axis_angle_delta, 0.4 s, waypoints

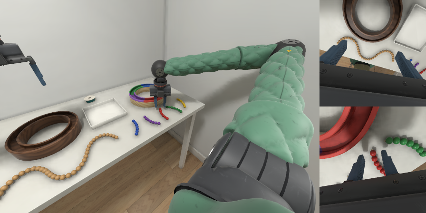R 508 -486 38, 0 0 -100, -69 -73 0, 38. L 686 -9 260, 0 0 -100, 0 -100 0, 110. Camera 120 -68 431, 56 -60 -58, -73 -69 0

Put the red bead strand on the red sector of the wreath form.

right position: 0.0 0.1 -2.0
left position: 0.0 0.0 0.0; rotation: -0.71 -0.70 0.06 0.1
